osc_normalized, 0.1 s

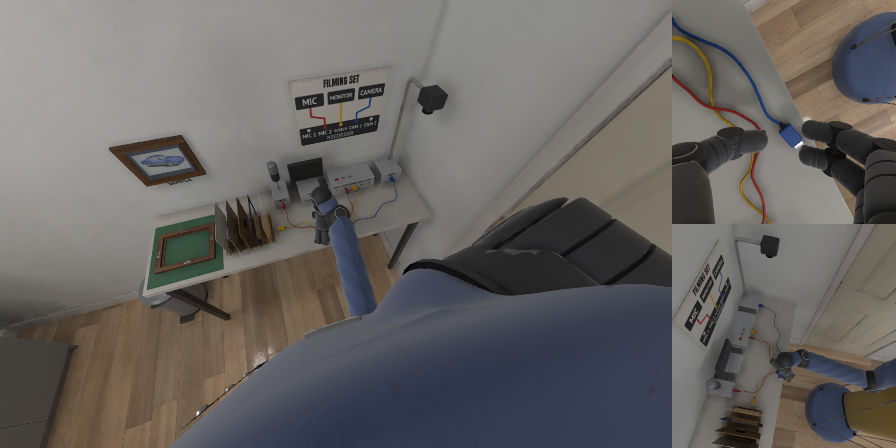R 595 -252 48, -2 -2 -100, -73 68 0, 34, tips 0 -29 159, 15 28 161, -15 28 160. Base. Camera 116 -38 932, 48 -26 -84, -48 -87 0

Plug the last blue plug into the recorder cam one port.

[0.003, 0.013, 0.006, 0.007, -0.001, 0.175, 0.56, 0.000, 0.000, 0.000, 0.000, 0.000, 0.000, 0.000, 0.000, 0.000, 0.000, 0.000, 0.000]
